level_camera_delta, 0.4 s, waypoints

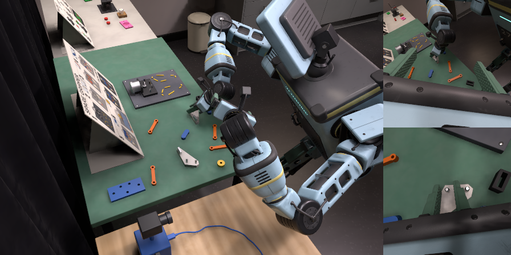R 11 908 1046, -62 73 30, 43 -1 91, 24. L 134 617 725, 6 39 92, 88 41 -23, 110. Base. Camera 938, 1 70 71, 100 -1 0

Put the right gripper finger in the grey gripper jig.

R500500500500500500479 L500500500
